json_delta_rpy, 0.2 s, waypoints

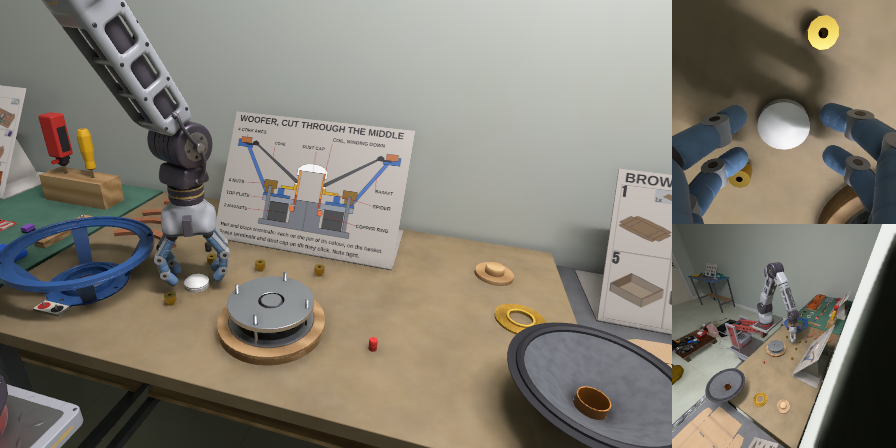R 703 -116 34, 0 1 -100, 49 -87 0, 54, tips 19 -35 146, 18 35 146, -18 39 146, -18 -38 146. Base. Camera 108 -533 488, 87 21 -45, 26 -96 5

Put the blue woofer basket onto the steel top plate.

{"arm": {"position": {"x": 0.2, "y": -0.1, "z": 6.7}, "thumb": {"thumb_x": 0.0, "thumb_y": 0.1, "thumb_z": 0.0}, "index": {"index_x": 0.0, "index_y": -0.1, "index_z": 0.0}, "middle": {"middle_x": 0.0, "middle_y": -2.9, "middle_z": 0.0}, "ring": {"ring_x": 0.0, "ring_y": 2.3, "ring_z": 0.0}}, "base": {"forward": 0.1, "left": 0.0, "turn_left": 0.0}}
